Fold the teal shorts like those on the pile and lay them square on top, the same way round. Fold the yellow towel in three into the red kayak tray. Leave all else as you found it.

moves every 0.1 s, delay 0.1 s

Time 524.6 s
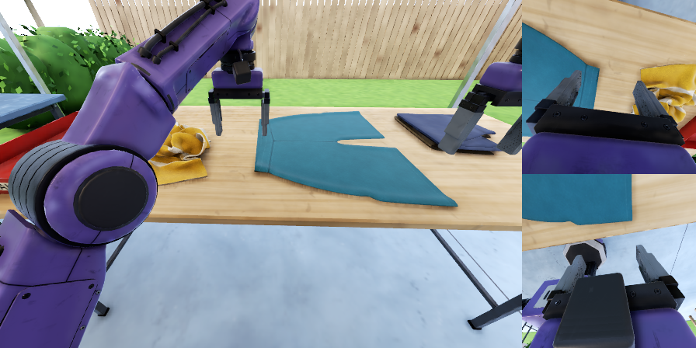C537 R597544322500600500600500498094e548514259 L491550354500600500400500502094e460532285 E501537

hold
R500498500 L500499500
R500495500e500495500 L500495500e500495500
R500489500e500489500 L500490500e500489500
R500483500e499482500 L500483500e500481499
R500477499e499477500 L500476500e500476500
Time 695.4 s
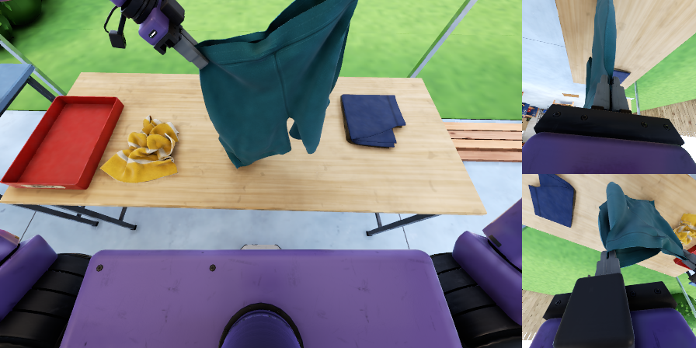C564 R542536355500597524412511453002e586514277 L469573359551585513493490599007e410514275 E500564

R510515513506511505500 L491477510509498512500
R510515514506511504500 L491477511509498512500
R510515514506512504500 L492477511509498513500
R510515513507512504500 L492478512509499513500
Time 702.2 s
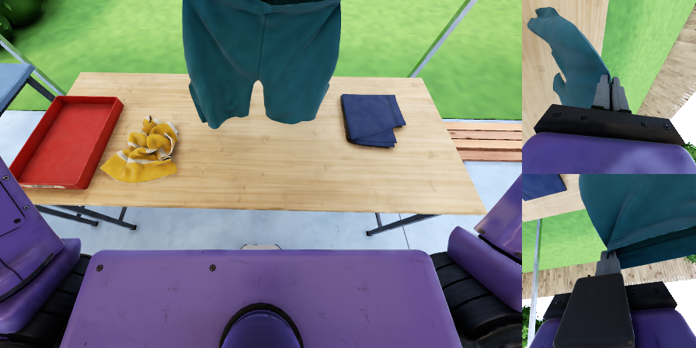C564 R552556396503575566400500504002e590523285 L463556399502575566503434575007e438510281 E500564

R503506542509500499500 L499506542509500499500
R503505539509500499500 L498506538509500500500
R503504533509500499500 L499505534509500500500
R503503528508501499500 L499504529508500500500
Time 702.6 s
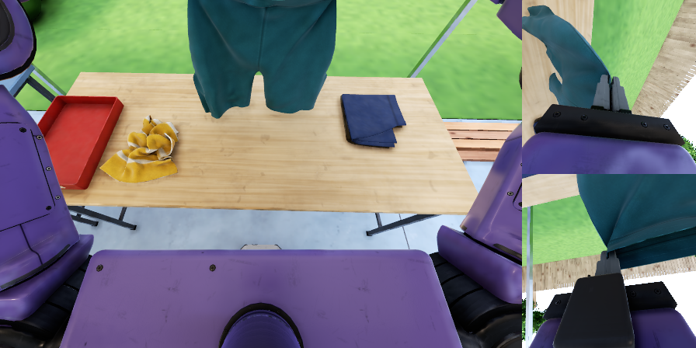C564 R552558409503569572400501504002e584528292 L464558412503570572502428570007e441518290 E500564

R503502522508501499500 L499502522508500500500
R502500516508501500500 L498501516508500500500
R502499509
hold
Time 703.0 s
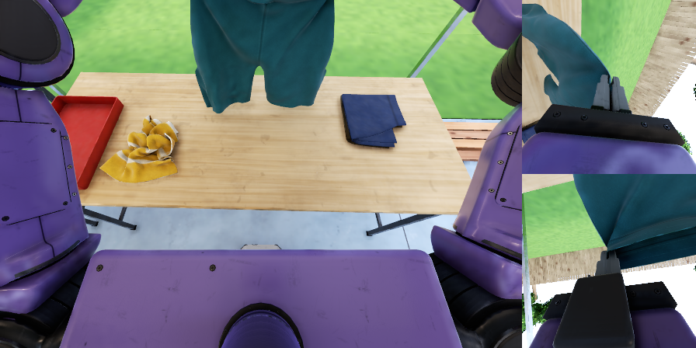C564 R552559416503563577400501504002e581531295 L464559419503564577503423564007e443523295 E500564

hold
hold
L498499500
hold
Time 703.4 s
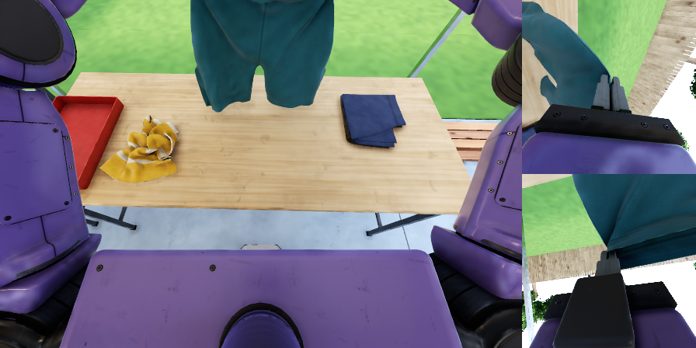C564 R552559417503562579400500504002e581531296 L464559420503562578503422562007e443523295 E500564

hold
hold
hold
B507500500
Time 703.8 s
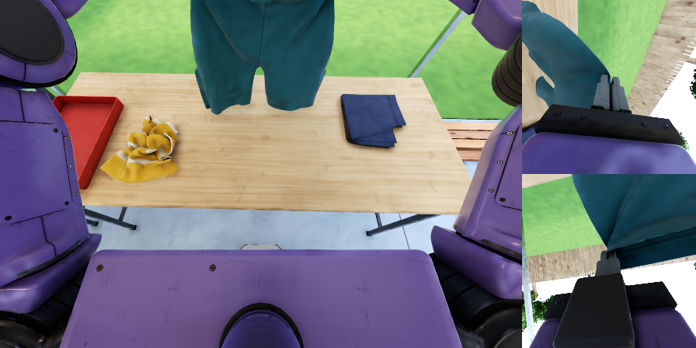C564 R552559417503562579400500504002e581531296 L464559420503562578503422562007e443524295 E500564

B519500499
B535500498
B547500497
B555500496
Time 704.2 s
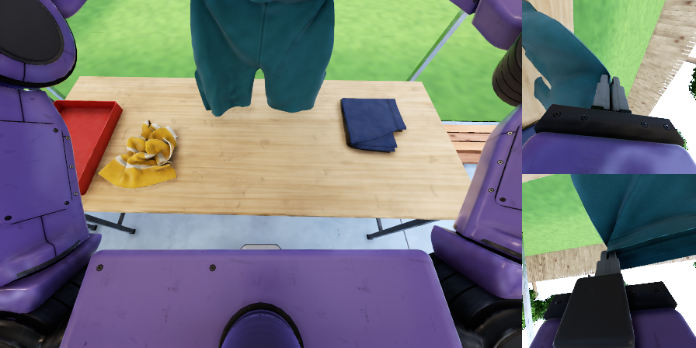C564 R552558417503561579400500504002e581531296 L464558421503562579503421562007e443524295 E500564

B557500496
B555500496
B547500496
B535500497
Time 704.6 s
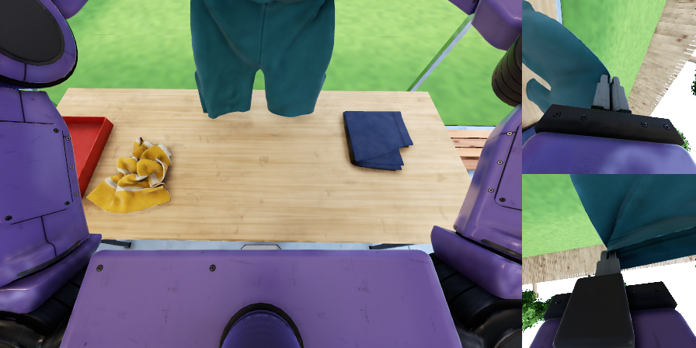C564 R552560417503562578400500504002e581531292 L464560420503563578503422562007e443523291 E500564

B520500498
hold
hold
hold
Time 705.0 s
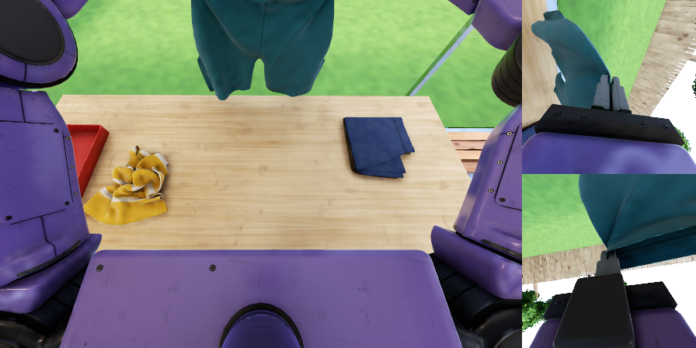C564 R552560417503562578400500504002e581531295 L464560420503563578503422563007e443524294 E500564

hold
hold
hold
hold
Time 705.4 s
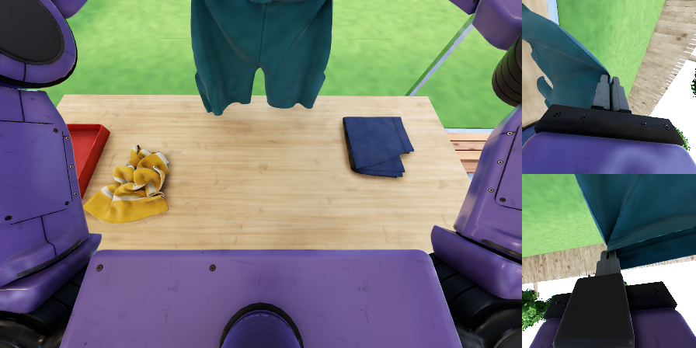C564 R552559417503562579400500504002e581531296 L464559420503562578503422562007e443523295 E500564

hold
hold
hold
hold
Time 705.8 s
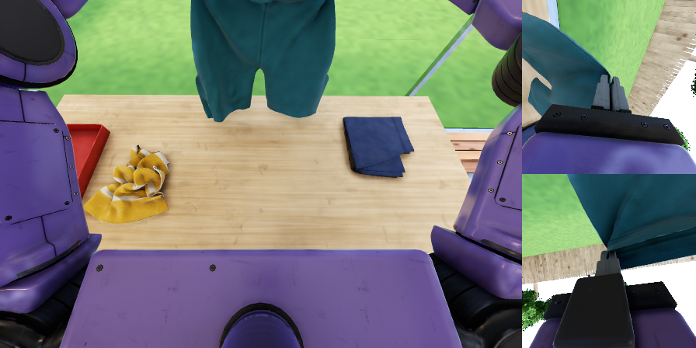C564 R552559417503562579400500504002e581531296 L464559420503562578503422562007e443524296 E500564

hold
R500499500500500500500 L500500500
hold
hold
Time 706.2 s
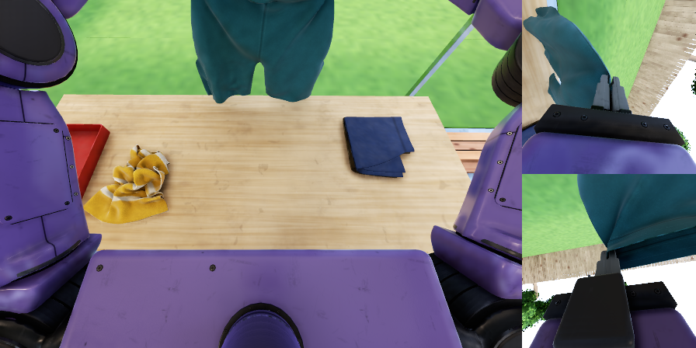C564 R552559417503562579400500503002e581531296 L464559420503562578503422562007e443524295 E500564

hold
hold
hold
hold
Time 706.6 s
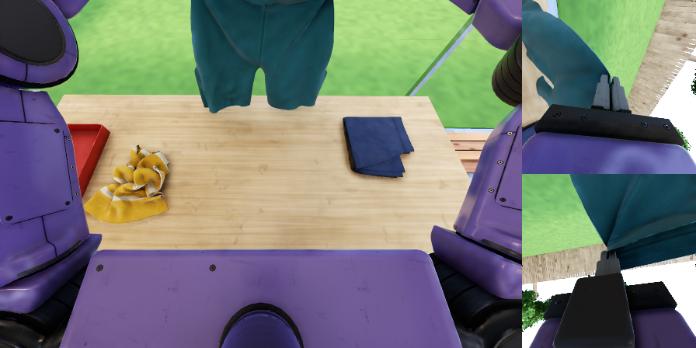C564 R552559417503562579400500503002e581531296 L464559420503562578503422562007e443524295 E500564

hold
hold
hold
hold
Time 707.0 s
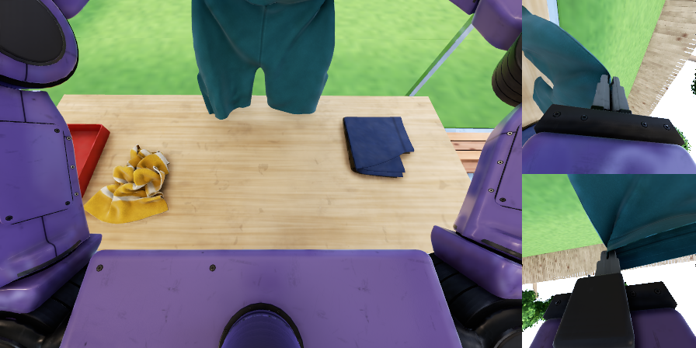C564 R552559417503562579400500503002e581531296 L464559420503562578503422562007e443524295 E500564

hold
hold
hold
hold
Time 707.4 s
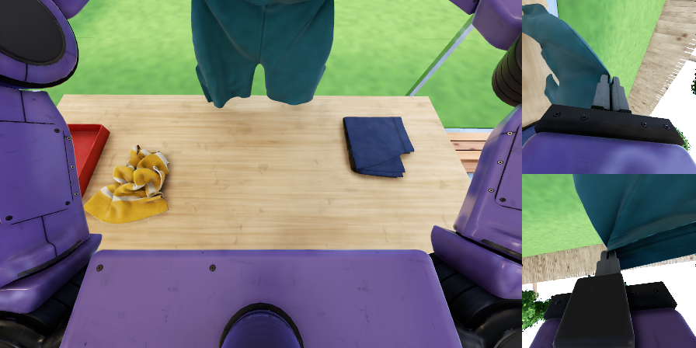C564 R552559417503562579400500503002e581531296 L464559420503562578503422562007e443524295 E500564

hold
hold
hold
hold
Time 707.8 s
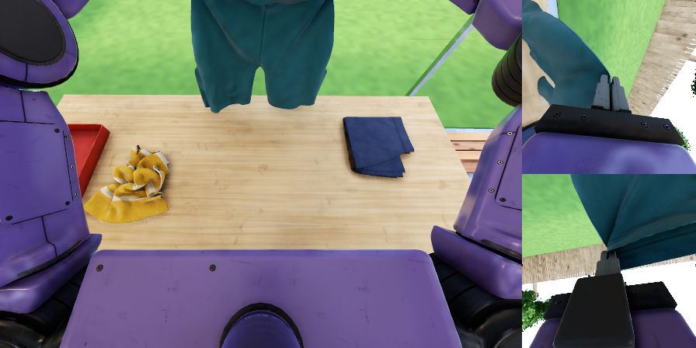C564 R552559417503562579400500503002e581531296 L464559420503562578503422562007e443524295 E500564

hold
hold
hold
hold
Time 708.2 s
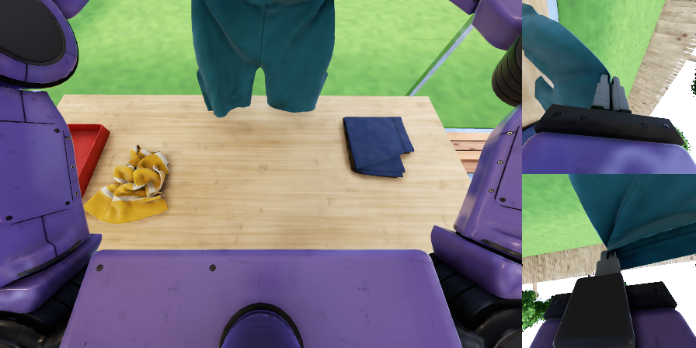C564 R552559417503562579400500503002e581531296 L464559420503562578503422562007e443524295 E500564

hold
hold
hold
hold
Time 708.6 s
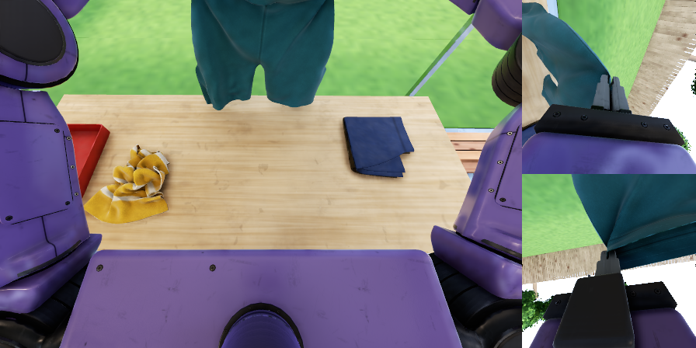C564 R552559417503562579400500503002e581531296 L464559420503562578503422562007e443524295 E500564

hold
hold
hold
hold
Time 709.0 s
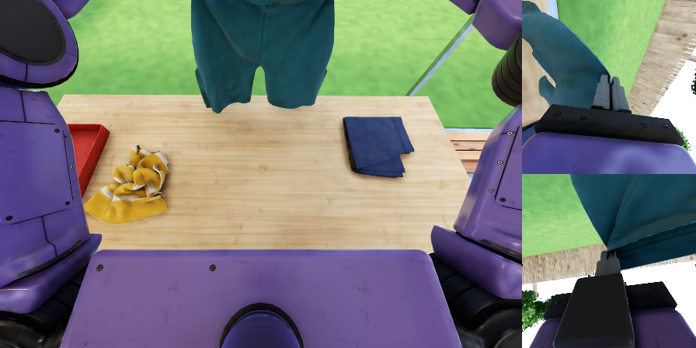C564 R552559417503562579400500503002e581531296 L464559420503562578503422562007e443524295 E500564

hold
L499499499500500500500e503499499
Le510498498
Le516498497
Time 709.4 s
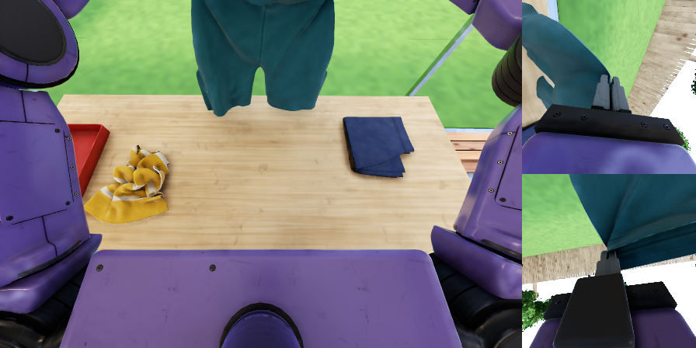C564 R552559417503562579400500503002e581531296 L464559420503562578503422562007e444524295 E500564

L499499499e520498496
Le521499497
Le521501497
Le521502497
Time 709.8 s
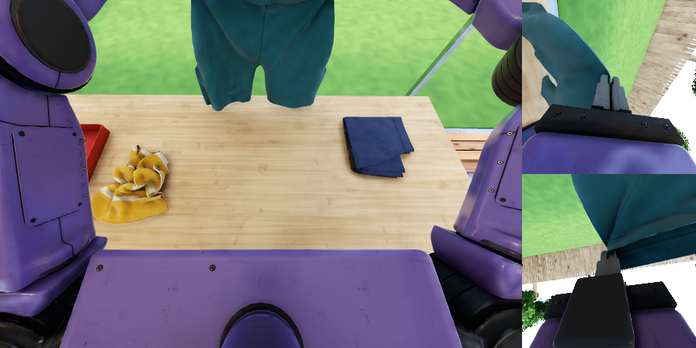C564 R552559417503562579400500503002e581531296 L464559420503562578503422562007e449523294 E500564

R500500498 L498500498e519501497
R498503495 L498502495e513496494
R495507490500500500500 L497506489501499500500e507489489
R492512483 L495512480e504482482
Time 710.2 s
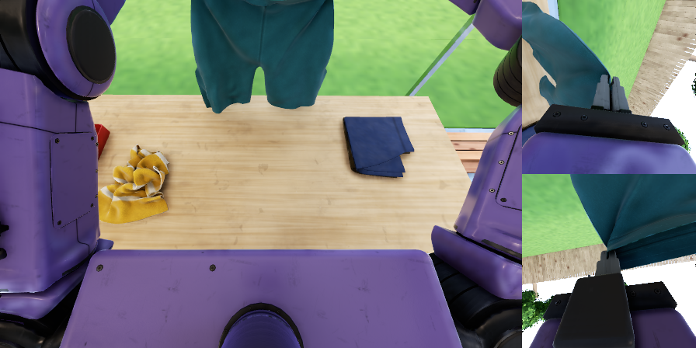C564 R552560416503562579400500503002e581531295 L464560420503562578503422562007e455523293 E500564

R490516477500499500500 L494517473
R490521472 L494521468500499500500
R492523470 L496523467
R494526470 L498526468
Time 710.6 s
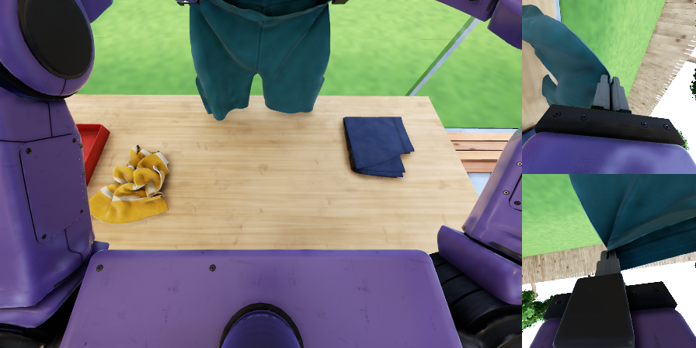C564 R549565410502561579400500502002e584528292 L462565412502562579502421562007e456517287 E500564

R497529470 L499529469499499500500
R499533470499500500500 L500532469
R500535469498500500500e513494489 L500535469
R500538468 L500537468499500500500
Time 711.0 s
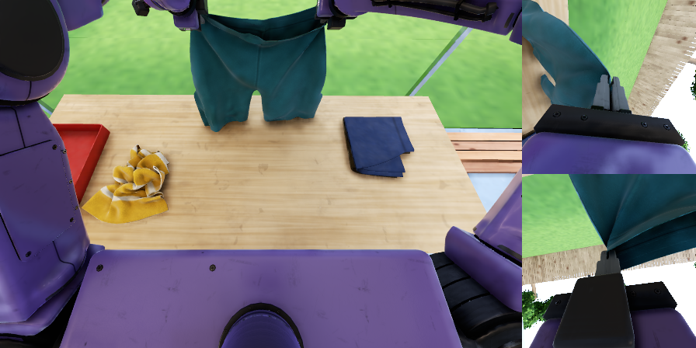C564 R547574401502562579400500502002e588524287 L462574402501562578501422562007e457512281 E500564

R500540467498500500500 L500540467498500500500
R500541467 L500541466
R499542466498500500500 L500542466
R500541466e509502496 L500541466499500500500
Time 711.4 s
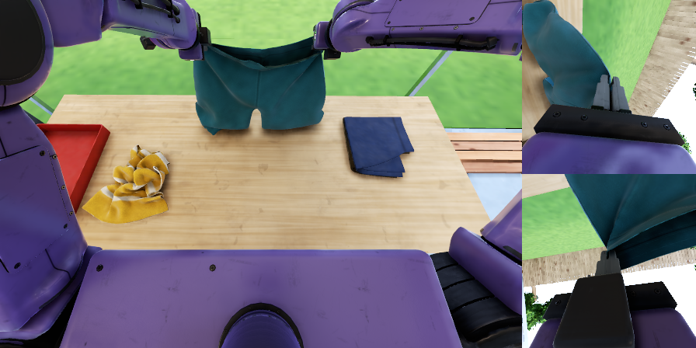C564 R547587391501563578400500502002e591522284 L461587392501563577501423563007e458510277 E500564

R500541465e511505497 L500541466498500500500
R500540465498500500500 L500540465
R500540464 L500539465498500500500e497499500
R500539464 L500539464e496500502
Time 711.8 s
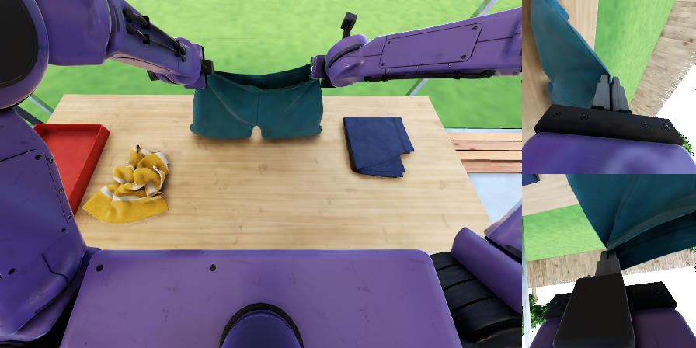C564 R547599380501564577400500502002e594523283 L461599382501564576501424564007e458510276 E500564

R500540464499500500500 L499539463e496501504
R500539464499500500500 L499540463498500500500e499503506
R500540463498500500500 L500540463
R500540462 L500540463e498506510
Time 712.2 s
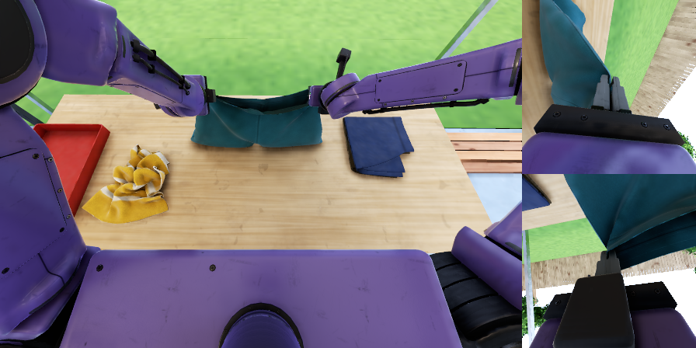C564 R547612369501565576400500501002e598526284 L461612371501566576501424566007e457510277 E500564

R500540462 L500540462498500500500e494508513
R500540462499501500500 L500540462e493509515
R499539462498500500500 L499539462e490511519
R499538463 L500538462499500500500e491514520
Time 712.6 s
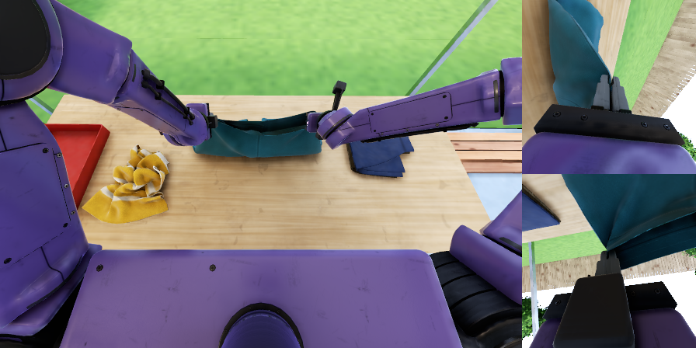C564 R547624357501566575400500502002e600531286 L461624359501567574501426567007e456512280 E500564

R500537463498500500500 L500537462499500500500e495516521
R500537463 L500537463498500500500
R501536463 L500536463e498521523
R500536462499500500500 L500536462e498524524
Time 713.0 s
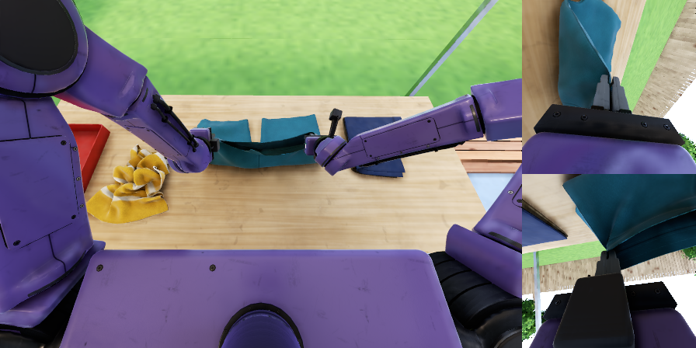C564 R546638344501568574400500502002e602539290 L461638346501568573501427568007e455518288 E500564

R500537460 L500537460499500500500e496528527
R500538458499500500500e500535514 L499539457e496534529
R500539456e499539515 L500539456499500500500e498539529
R500540455499500500500e497542514 L500540455499500500500e497544530
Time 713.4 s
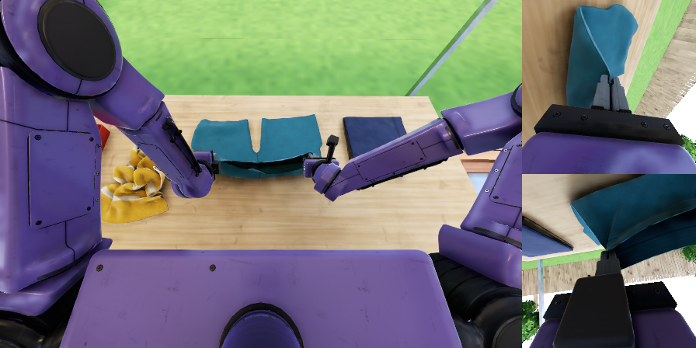C564 R546648333501568573400500502002e602546294 L460648335501569573502427569007e454525295 E500564

R500539455499500500500e495543514 L500538455e500547528
R500537457498500500500e494544512 L500537456499500499500e498550526
R499534460 L500534460499500499500e499549522
R499530464 L500531464498500500500e498546517
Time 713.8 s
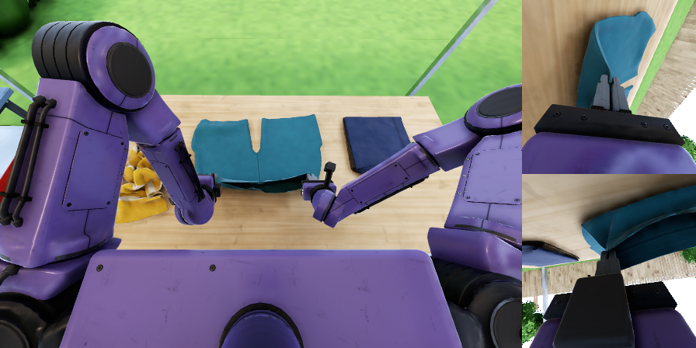C564 R546660320501569572400500502002e600559298 L460660321501569572501428569007e454539304 E500564

R500525470 L500525470e497539513
R500519477499500500500 L500519477e500531508
R501513484 L500512485499500500500
L499507491
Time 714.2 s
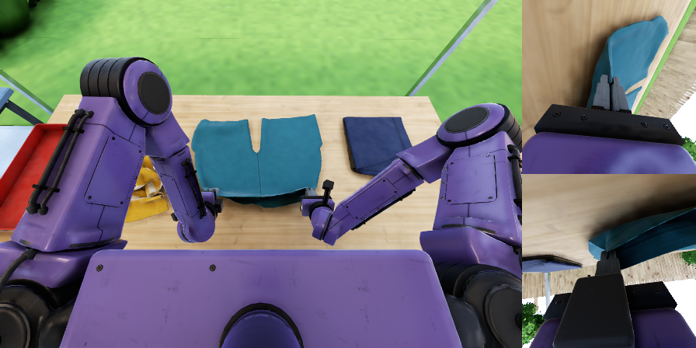C564 R546668310501570571400500502002e599572300 L460668312501571571501429570007e454554309 E500564

R500503496 L499503496
hold
hold
hold
B498500500
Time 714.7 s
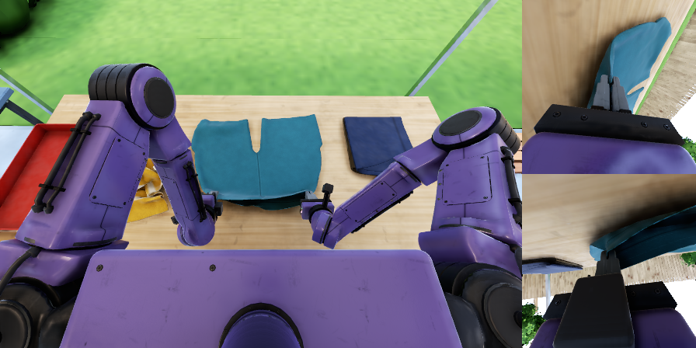C564 R546669309501570571400500501002e599573300 L460669311501571571501429571007e454555309 E500564

B488500500
B474500500
B458500501
B447500501
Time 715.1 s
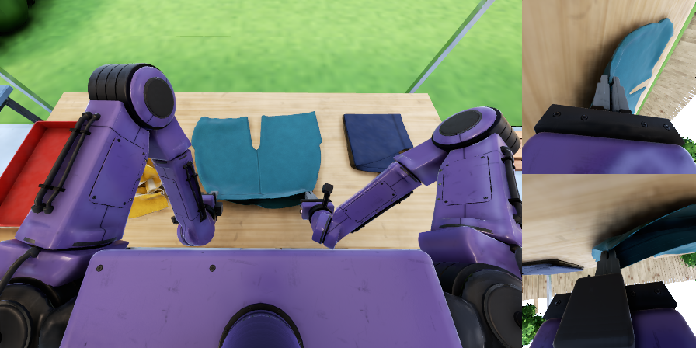C565 R546669308501571570400500501002e599573300 L460669310501571570501430571007e454555309 E500564

B439500501
B437500501
B440500501
B449500501
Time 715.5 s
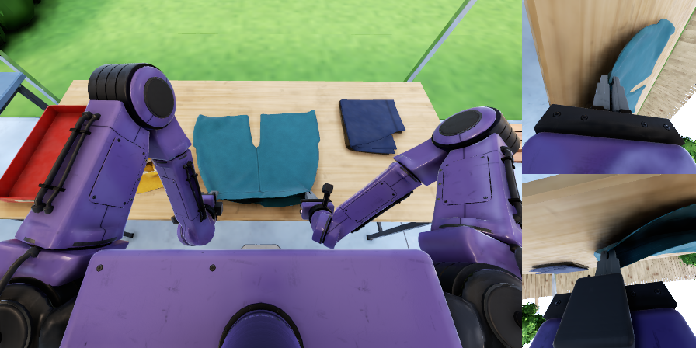C564 R546669309501570571400500501002e599573301 L460669311501571571501429571007e454555310 E500564

B461500500
B475500500
hold
hold
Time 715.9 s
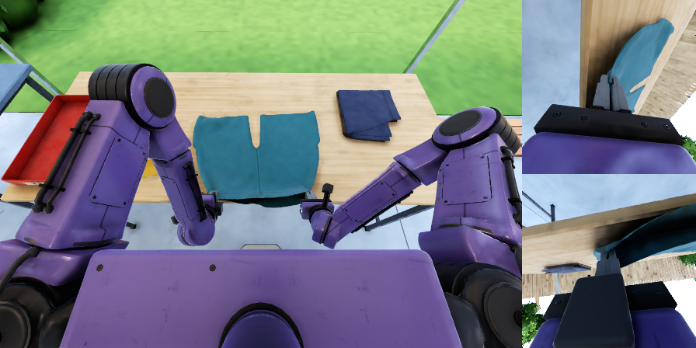C564 R546669310501570571400500501002e599573302 L460669311501571571501429571007e454555311 E500564

hold
hold
hold
hold
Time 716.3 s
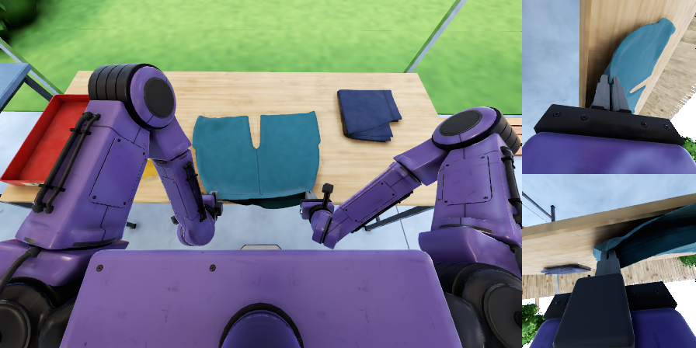C564 R546669309501571571400500501002e599573299 L460669310501571570501430571007e454555308 E500564

hold
hold
R500500501
hold
